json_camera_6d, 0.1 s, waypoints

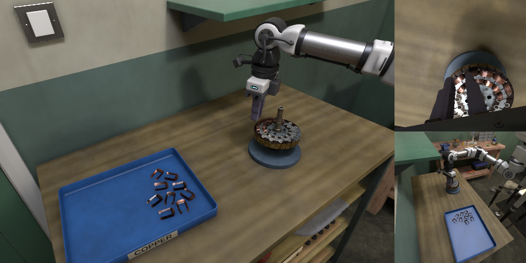R 171 -50 734, -1 81 58, 55 -48 69, 17. Base. Camera 522, -5 -81 -58
{"arm": {"position": [0.171, -0.050, 0.734], "rotation": [-0.838, -0.326, 0.438, 0.545, -0.482, 0.686], "gripper": 0.017}, "base": [0.000, 0.000, 0.000]}

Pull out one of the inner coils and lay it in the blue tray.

{"arm": {"position": [0.248, -0.066, 0.752], "rotation": [-0.833, -0.329, 0.445, 0.553, -0.464, 0.692], "gripper": 0.017}, "base": [0.000, 0.000, 0.000]}
